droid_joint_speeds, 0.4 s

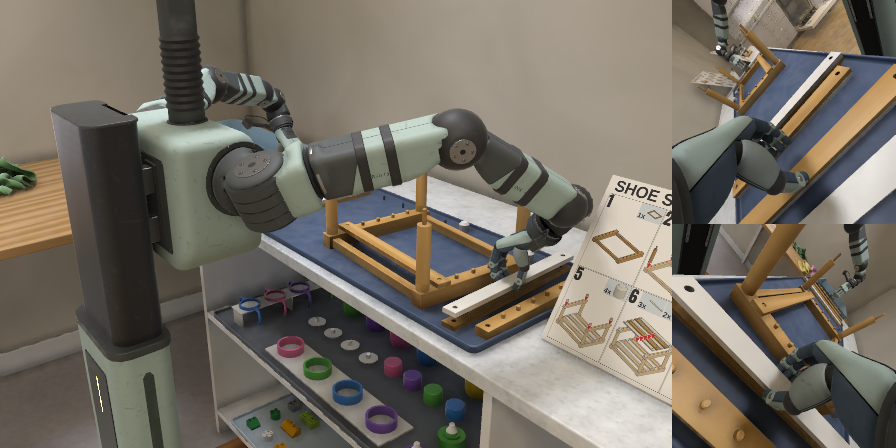R joints 115 34 -4 62 -50 -65 -80, 509 -337 44, -5 1 -100, -6 100 1, 25, tips 13 20 104, 18 57 105, 3 58 105, -11 58 102. L joints 109 42 20 42 11 -87 -130, 526 430 67, -4 -1 -100, 1 100 -1, 41, tips 13 -12 104, 18 -66 105, 3 -66 105, -11 -67 102. Torso joints 676. Base. Camera -428 -1072 634, 55 75 -38, 80 -60 -2

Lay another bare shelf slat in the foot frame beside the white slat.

[0.11, 0.03, 0.02, 0.02, -0.01, -0.09, 0.06, 0.87, 0.000, 0.000, 0.000, 0.000, 0.000, 0.000, 0.000, 0.000, 0.000, 0.000, 0.000, 0.000, 0.00, 0.00, 0.00, 0.01, 0.00, 0.00, 0.00, 0.49, 0.000, 0.000, 0.000, 0.000, 0.000, 0.000, 0.000, 0.000, 0.000, 0.000, 0.000, 0.000, 0.000, 0.000, 0.000, 0.000]
